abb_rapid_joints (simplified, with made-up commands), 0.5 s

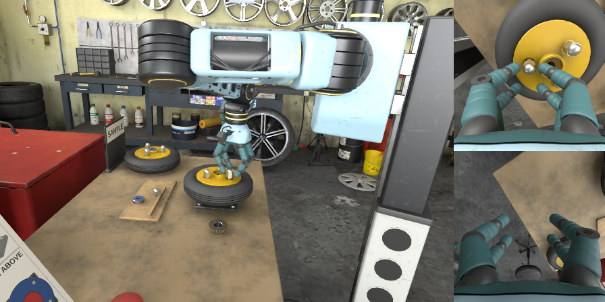R joints 103 46 -109 110 -85 78 153, 445 -167 170, 0 0 -100, 3 100 0, 58, tips 18 -37 131, 19 37 131, -19 37 131, -19 -37 131. L joints 92 39 -109 131 -101 75 94, 313 92 106, 0 0 -100, 100 0 0, 25, tips 19 20 131, 19 -21 131, -19 -20 131, -19 20 131. Torso joints 722. Base. Camera -8 779 426, 42 -84 -34, -89 -46 5
T_ROB_R: MoveAbsJ [103.2,46.5,-108.6,110.1,-84.5,78.3,153.4], v10, fine, tool0;
T_ROB_R: g_MoveTo 58.0;
T_ROB_R: Set_thumb [18.2,-36.9,131.0];
T_ROB_R: Set_index [18.6,37.4,131.0];
T_ROB_R: Set_middle [-18.6,37.2,131.0];
T_ROB_R: Set_ring [-18.6,-36.9,130.8];
T_ROB_L: MoveAbsJ [91.8,38.8,-109.4,131.4,-101.5,75.5,93.6], v10, fine, tool0;
T_ROB_L: g_MoveTo 24.8;
T_ROB_L: Set_thumb [18.9,20.4,131.0];
T_ROB_L: Set_index [18.6,-20.6,131.2];
T_ROB_L: Set_middle [-18.6,-20.4,131.1];
T_ROB_L: Set_ring [-18.6,20.0,131.1];
Set_torso [722.3];
Set_base [0.0,0.0,0.0];

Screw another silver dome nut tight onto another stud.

T_ROB_R: MoveAbsJ [103.1,46.5,-108.6,110.1,-84.6,78.2,153.4], v10, fine, tool0;
T_ROB_R: g_MoveTo 58.3;
T_ROB_R: Set_thumb [18.6,-37.7,130.5];
T_ROB_R: Set_index [18.6,37.8,130.9];
T_ROB_R: Set_middle [-18.6,37.7,131.0];
T_ROB_R: Set_ring [-18.6,-37.6,130.8];
T_ROB_L: MoveAbsJ [88.8,40.9,-106.4,129.2,-102.2,77.6,145.9], v40, fine, tool0;
T_ROB_L: g_MoveTo 25.1;
T_ROB_L: Set_thumb [18.9,20.6,131.1];
T_ROB_L: Set_index [18.6,-21.3,131.3];
T_ROB_L: Set_middle [-18.6,-20.2,131.0];
T_ROB_L: Set_ring [-18.6,20.3,131.2];
Set_torso [723.4];
Set_base [0.1,0.0,0.0];
